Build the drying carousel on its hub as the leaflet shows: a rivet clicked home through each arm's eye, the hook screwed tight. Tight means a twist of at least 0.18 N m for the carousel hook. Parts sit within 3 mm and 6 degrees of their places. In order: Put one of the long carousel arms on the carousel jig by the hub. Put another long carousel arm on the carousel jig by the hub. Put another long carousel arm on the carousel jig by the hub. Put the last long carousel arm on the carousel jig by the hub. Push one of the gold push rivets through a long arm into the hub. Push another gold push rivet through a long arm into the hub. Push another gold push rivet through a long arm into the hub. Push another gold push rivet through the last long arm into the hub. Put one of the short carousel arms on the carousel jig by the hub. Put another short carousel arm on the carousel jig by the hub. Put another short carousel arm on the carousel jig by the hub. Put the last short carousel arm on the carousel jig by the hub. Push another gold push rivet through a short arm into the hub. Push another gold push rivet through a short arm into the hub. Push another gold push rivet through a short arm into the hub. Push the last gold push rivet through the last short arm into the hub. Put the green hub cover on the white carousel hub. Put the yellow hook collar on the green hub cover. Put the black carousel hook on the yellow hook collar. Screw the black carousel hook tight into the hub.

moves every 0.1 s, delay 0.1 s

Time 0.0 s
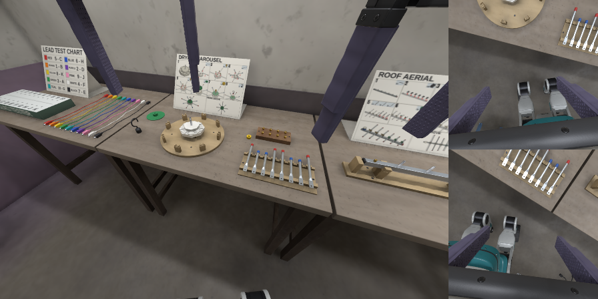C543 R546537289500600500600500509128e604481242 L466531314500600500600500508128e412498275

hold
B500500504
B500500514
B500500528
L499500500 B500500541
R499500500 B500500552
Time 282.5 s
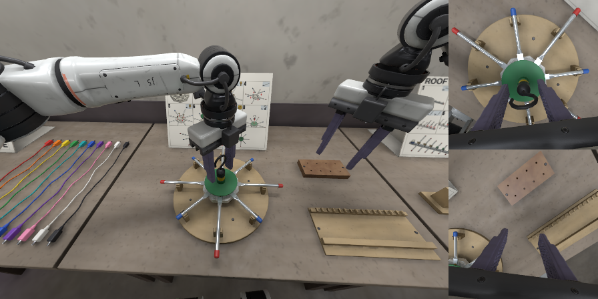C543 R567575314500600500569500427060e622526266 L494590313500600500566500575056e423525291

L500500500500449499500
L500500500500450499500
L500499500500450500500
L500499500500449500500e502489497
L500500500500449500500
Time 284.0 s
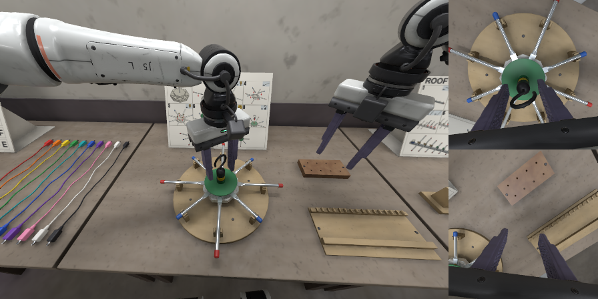C543 R567575314500600500569500427060e622526267 L495590314500600500417500444056e425512287

L500500501500449500500
L500500500500449500500
L500500500500451500500
L500500499500458500500
L500500499500466500500
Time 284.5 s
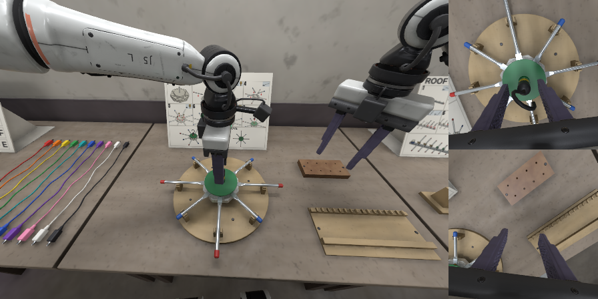C543 R567575314500600500569500427060e622526266 L494590314500600500497500400056e427506284

L500500498499470500500e520469483
L500501498499468500500e545445464
L501499501500464500500e561446453
L500499503501465500500e561465457
L499499503501478500500e537484474
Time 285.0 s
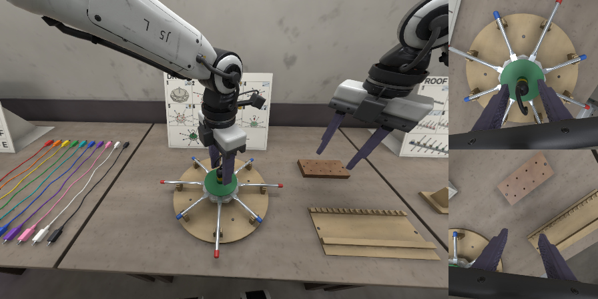C543 R567575314500600500569500427060e622526267 L494590314500600500557500418056e444487271

Le512496491
hold
hold
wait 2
L500500500500500500488
L500499500500500500460
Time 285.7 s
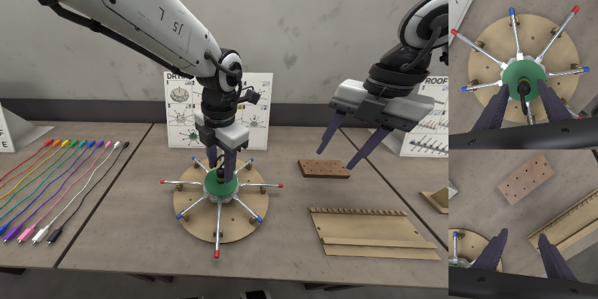C543 R567575314500600500569500427060e622526266 L494590314500600500567500426056e454483264

L500499499500500500460
L500500500500500500460
L500500500500500500468
hold
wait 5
L500501500500510500500
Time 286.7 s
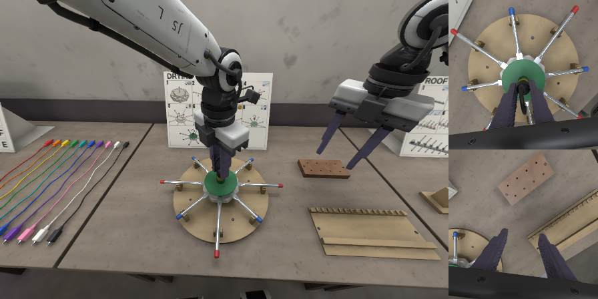C543 R567575314500600500569500427060e622526266 L494590314500600500567500426024e454483264

L500501500500529500500
L500502500500542500500
L500502500500545500500
L500502500499546500500
L500501500499546500500
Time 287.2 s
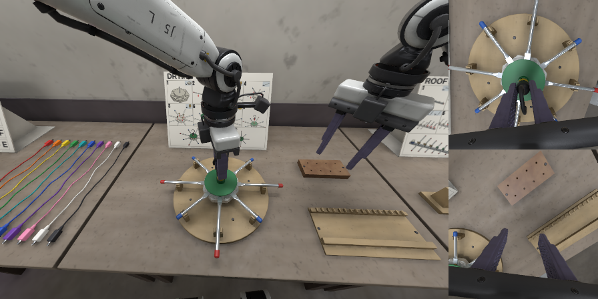C543 R567575314500600500569500427060e622526267 L494590314500600501519501402024e448485268

L500501500500546500500
L500501500500546500500
L500502500499546500500
L500501500499546500500
L500501500500546500500
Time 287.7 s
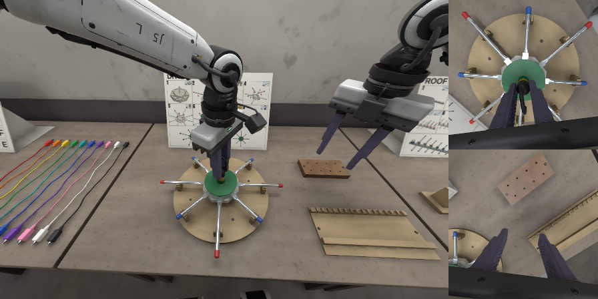C543 R567575314500600500569500427060e622526267 L495590314500600500437500422024e439490275

L500501500500546500500
L499502500500546500500
L499501500500546500500
L500501500500546500500
L500501500499546500500
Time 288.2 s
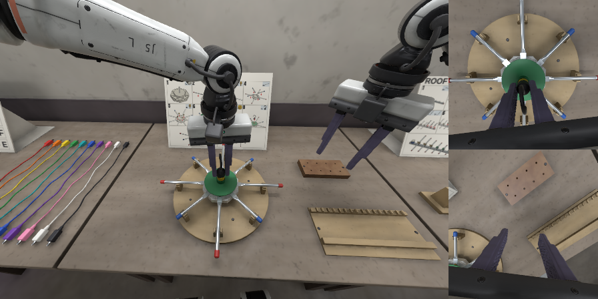C543 R567575314500600500569500427060e622526266 L495590314500600501400500499024e432497280

L500501500500545500500
L500501500500545500500
L500501500500546500500
L500501501500546500500
L500501501500546500500
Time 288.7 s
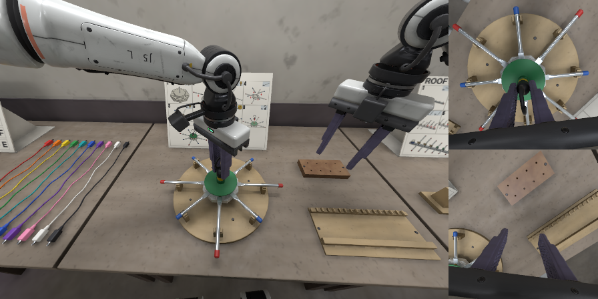C543 R567575314500600500569500427060e622526266 L495590313500600500428500570024e427505284

L500501501500546500500
L500501501501546500500
L500501501501546500500
L500501501500546500500
L500501501500546500500
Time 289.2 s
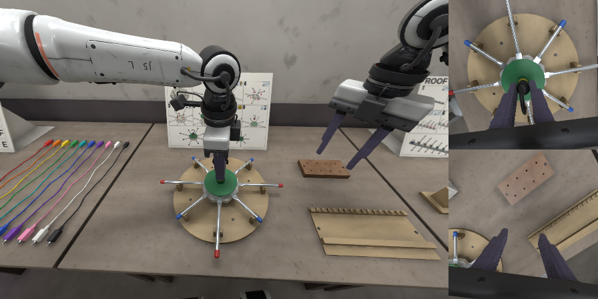C543 R567575314500600500569500427060e622526267 L494590313500600500516500599024e425512287

L500501501501546500500
L500501501501546500500
L500501501501546500500
L500501501501545500500
L500501501500546500500
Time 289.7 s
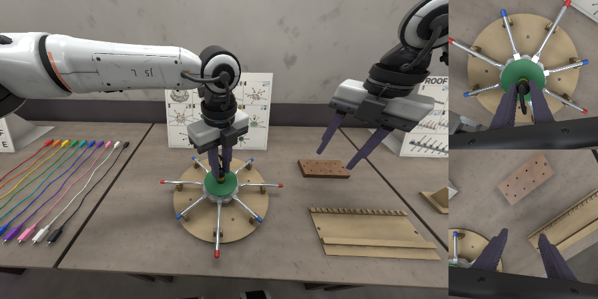C543 R567575314500600500569500427060e622526267 L494590313500600499586500551024e424517289

L500501501500543500500
L500501501501526500500
L500501501501509500500
hold
hold
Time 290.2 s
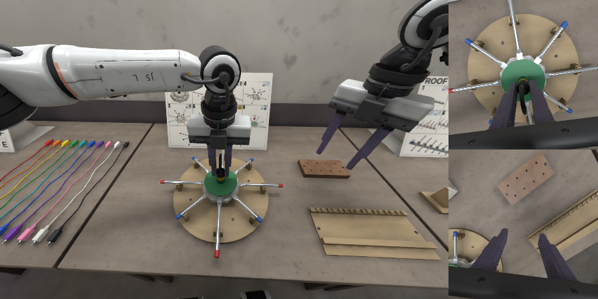C543 R567575314500600500569500427060e622526267 L494590314500600500600500495024e423521290

L500501500500499500532
L500500500500496500500
L500500500500478500500
L500500500500459500500e501490497
L500500500500450500500
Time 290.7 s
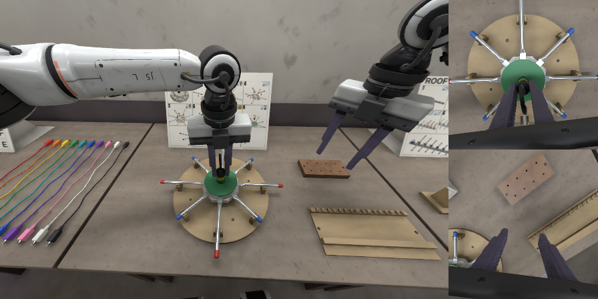C543 R567575314500600500569500427060e622526266 L494590314500600500598500517030e423520290

L501499500501448500500
L501500500500448500500
L500500500500448500500
L500500500500448500500e502488496
L500499500500449500500
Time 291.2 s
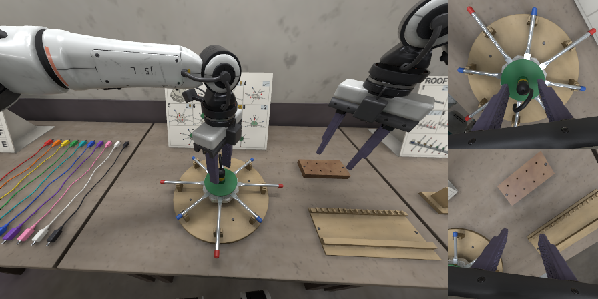C543 R567575314500600500569500427060e622526266 L494590313500600500540500592056e424515288

L500499500500449500500
L499500500500448500500
L499500500500448500500
L500500499501448500500e504486494
L500501499501448500500e505485493
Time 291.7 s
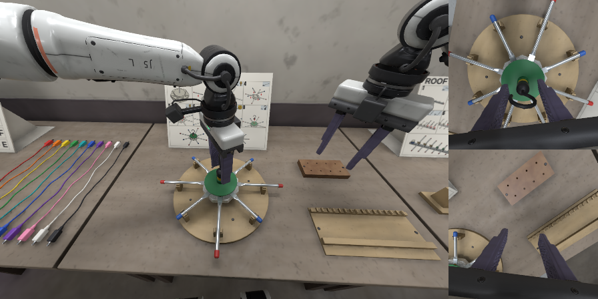C543 R567575314500600500569500427060e622526266 L494590313500600500446500584056e426509286

L500500500500449500500e505487494
L500500501500449500500e506488494
L501500501500452500500e507488494
L501500500500470500500
L500500500500489500500
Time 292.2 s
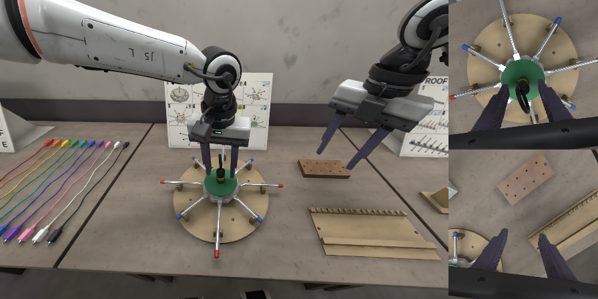C543 R567575314500600500569500427060e622526266 L495590314500600500400500509056e429502283

hold
L500500500500501500460
L500500500500501500460
L500500500500500500460
hold
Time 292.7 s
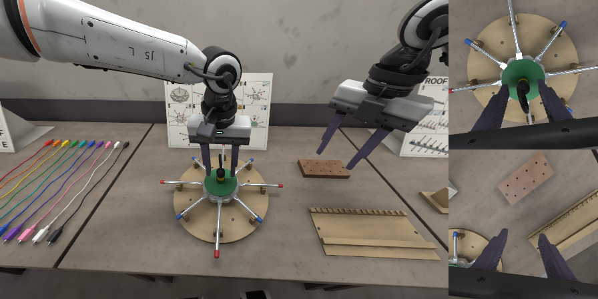C543 R567575314500600500569500427060e622526266 L495590314500600500400500505054e429502282

L500500500500500500460
L500500500500500500476
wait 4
L500500500500511500500
L500501500500530500500
L500501500500543500500
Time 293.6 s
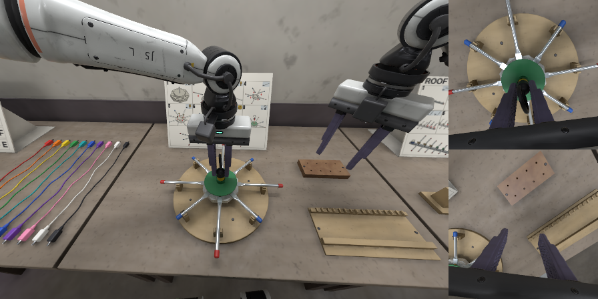C543 R567575314500600500569500427060e622526266 L495590314500600500401500511023e429502283

L500502500500547500500
L500502500500547500500
L500501500500547500500
L500501500500547500500
L500501500500547500500
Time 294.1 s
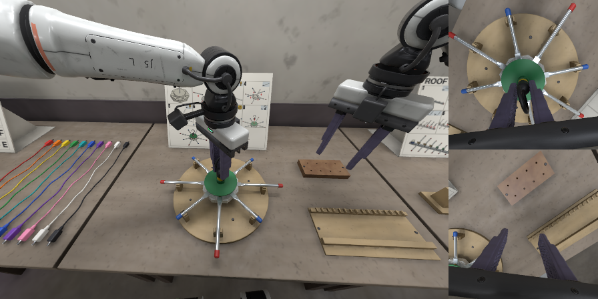C543 R567575314500600500569500427060e622526266 L495590313500600500443500582023e426509286

L499501500499547500500
L499501500499547500500
L500501500500547500500
L500501500500547500500
L500501500500547500500
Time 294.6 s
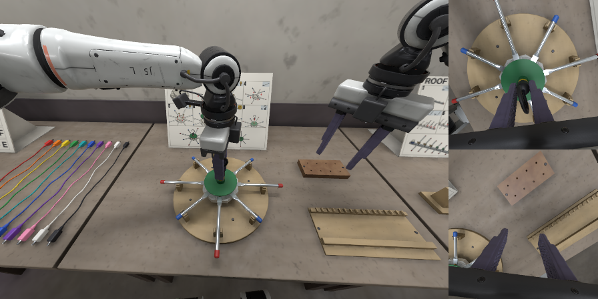C543 R567575314500600500569500427060e622526266 L494590313500600500528500596023e424515288

L500501501500547500500
L500501501500547500500
L500501501500547500500
L500501501500547500500
L500501501500545500500
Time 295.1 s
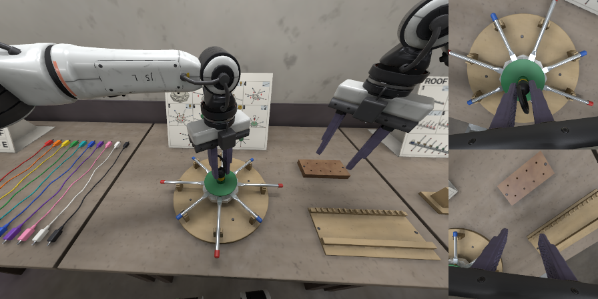C543 R567575314500600500569500427060e622526267 L494590313500600500593500538023e423521290

L500501500500529500500
L500501500500511500500
hold
hold
L500501501500499500533
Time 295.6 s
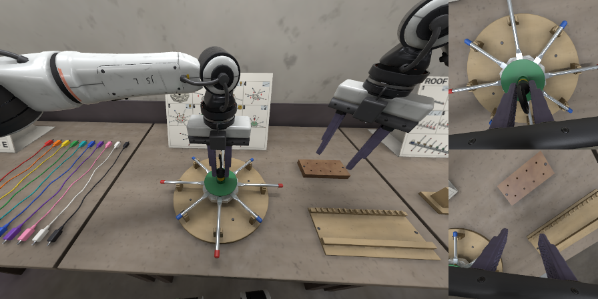C543 R567575314500600500569500427060e622526267 L494590314500600500600500494023e423523290

L500500501500496500500
L500500501500478500500
L500500500500458500500
L501500500500450500500e502489497
L501500500500449500500
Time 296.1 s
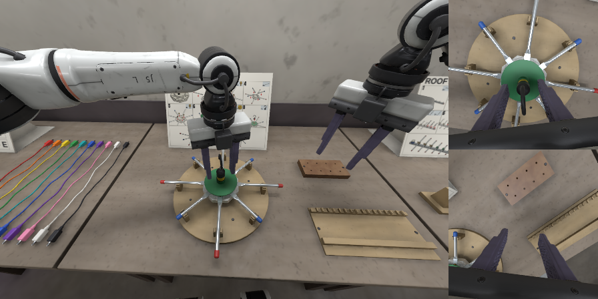C543 R567575314500600500569500427060e622526266 L494590313500600500593500536056e423522290

L500499500500448500500
L499500500500448500500
L500500500500448500500
L500499500500449500500
L500500500500449500500e502488496
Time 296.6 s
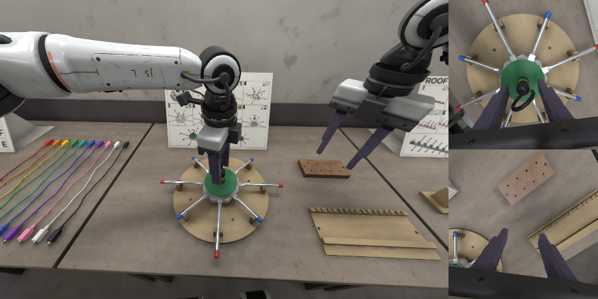C543 R567575314500600500569500427060e622526266 L494590313500600500522500598056e424517289

L500501500500448500500e503487496
L500500500500448500500e503488496
L500500499500448500500
L500500499500449500500
L500500500500449500500
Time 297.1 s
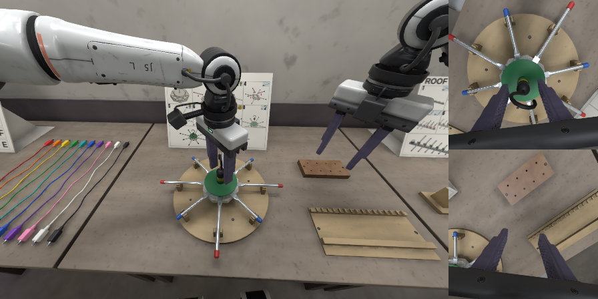C543 R567575314500600500569500427060e622526266 L495590313500600500431500572056e425511287

L500500501500448500500
L500500501500452500500
L500500500500470500500
hold
hold
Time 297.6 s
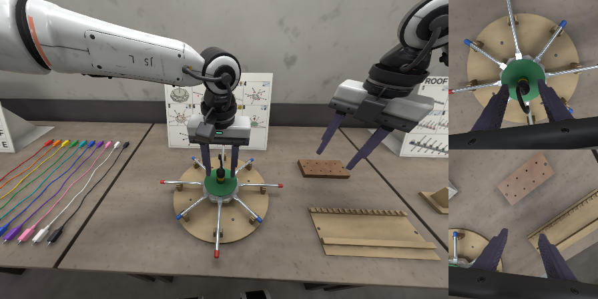C543 R567575314500600500569500427060e622526266 L495590314500600500400500505056e427506285

L500500500500500500460
L500500500500500500460
L500500500500500500460
L500500500500500500460
L500500500500500500467
hold
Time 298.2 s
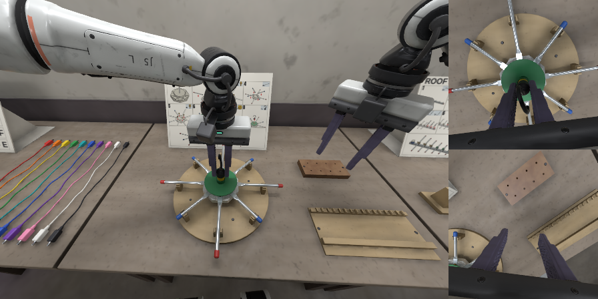C543 R567575314500600500569500427060e622526266 L495590314500600500400500505023e427506285

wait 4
L500500500500511500500
L500501500500530500500
L500501500500543500500
L500502500500546500500
L500502500500547499500
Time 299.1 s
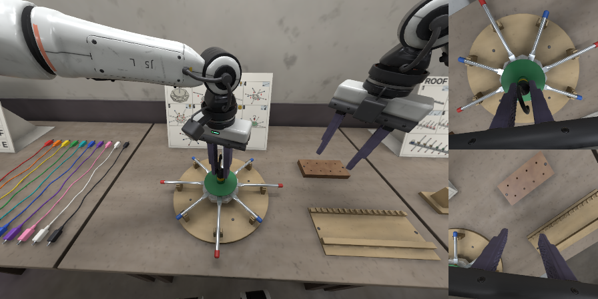C543 R567575314500600500569500427060e622526266 L495590313500600500409500542023e426509286

L500501500500547499500
L500501500500547500500
L500501500500547500500
L500501500500547500500
L500501500500547500500
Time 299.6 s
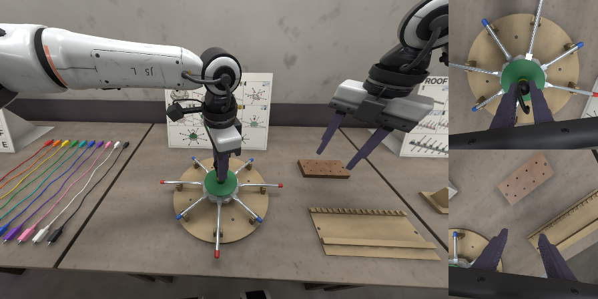C543 R567575314500600500569500427060e622526266 L494590313500600500476500597023e424515288

L500501501500547500500
L500502501500547500500
L500501501500547500500
L500501501500547500500
L500501501500547500500
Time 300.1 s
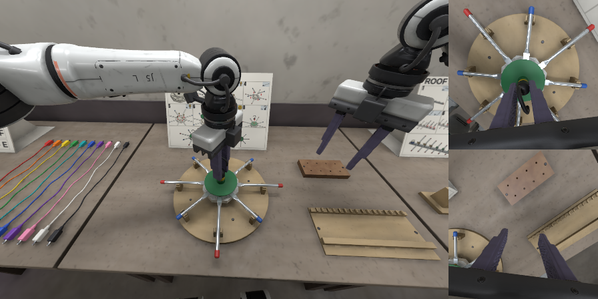C543 R567575314500600500569500427060e622526267 L494591313500600500560500580023e423520290

L500501501500547500500
L500501501500547500500
L500501501500545500500
L500501500500529500500
hold
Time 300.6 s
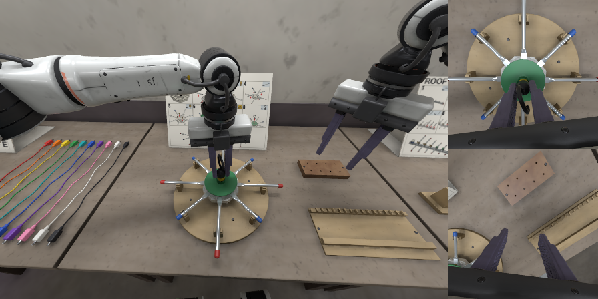C543 R567575314500600500569500427060e622526267 L494591314500600500600500504023e423525291

hold
L500501501500500500500
hold
hold
L500500500500500500533
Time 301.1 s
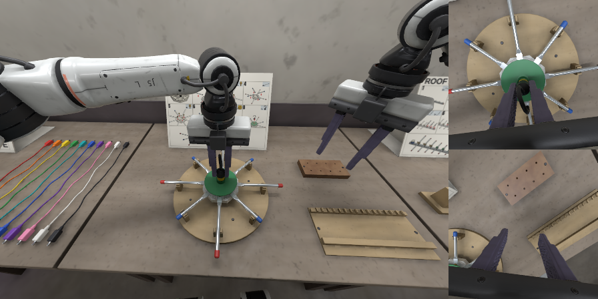C543 R567575314500600500569500427060e622526267 L494591314500600500600500495023e423525291

L500500500501496500500
L500499500501478500500
L501499500500459500500
L501500500499450500500e502491498
L500500500500448500500
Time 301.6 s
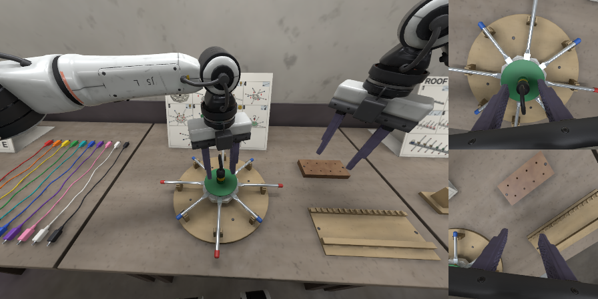C543 R567575314500600500569500427060e622526266 L494590314500600500596500527056e423524291

L500499500500448500500
L500500500500448500500
L500500500500448500500
L500500499500449500500
L500500500500449500500e501489497
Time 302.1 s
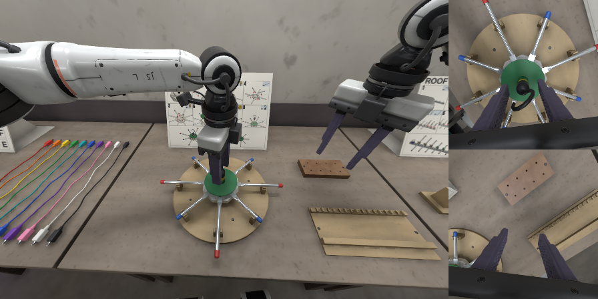C543 R567575314500600500569500427060e622526266 L494590313500600500522500598056e423520290

L500500500500448500500
L500500500500448500500
L500501500500449500500
L500501500500449500500
L500500500501448500500
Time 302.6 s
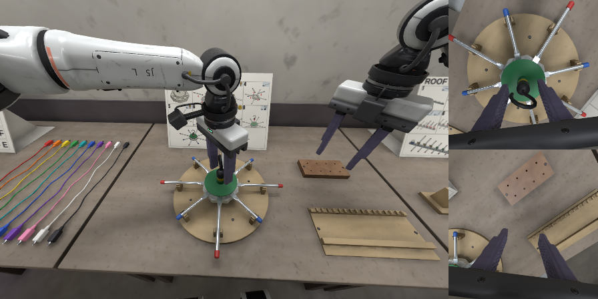C543 R567576314500600500569500427060e622526266 L495591313500600499431500573056e424515288

L500500500501448500500e503486494
L500500500500452500500
L500499500500470500500
hold
L500500500500499500500
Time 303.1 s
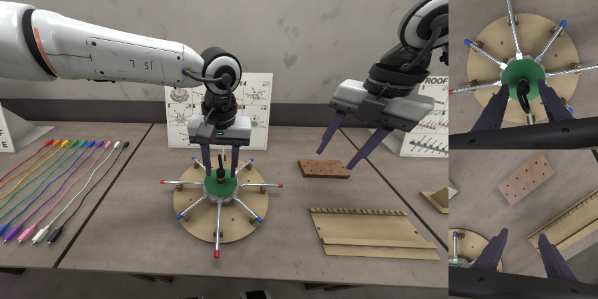C543 R567575314500600500569500427060e622526266 L495590314500600500400500505056e426509286

L500500500500500500460
L500500500500500500460
L500500500500500500460
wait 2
L500500500500500500463
hold
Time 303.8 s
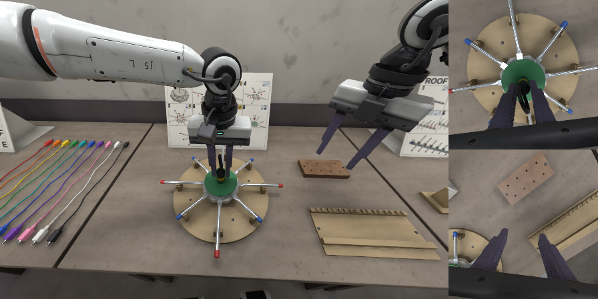C543 R567575314500600500569500427060e622526266 L495590314500600500400500505024e426509286

hold
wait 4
L500500500500511500500
L500501500500530500500
L500502500500543500500
L500502500500547500500
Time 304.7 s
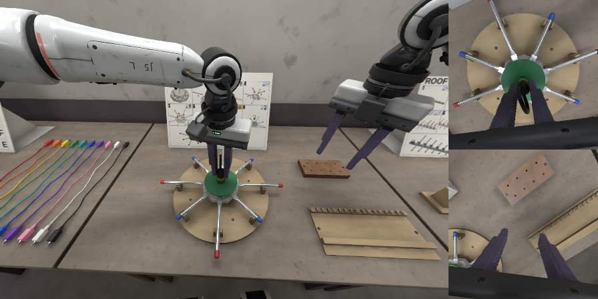C543 R567575314500600500569500427060e622526267 L495590313500600500406500534023e425511287

L500502500500547500500
L500502500500547500500
L500501500500547500500
L500501500500547500500
L500501500500547500500
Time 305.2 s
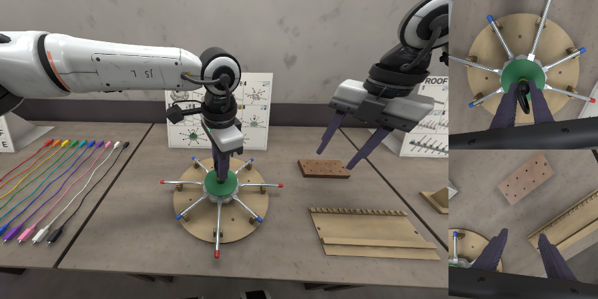C543 R567575314500600500569500427060e622526266 L494590313500600500467500594023e424516289

L500501500500547500500
L500502500500547500500
L500501500500547500500
L500501500500547500500
L500501501500547500500
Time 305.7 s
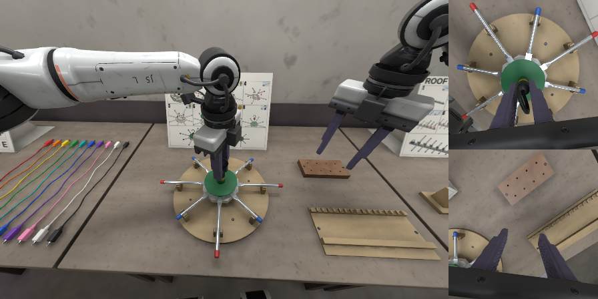C543 R567575314500600500569500427060e622526266 L494590313500600500553500585023e423521290

L500501501500547500500
L500501500500547500500
L500501500500547500500
L500501500500545500500
L500501500500529500500
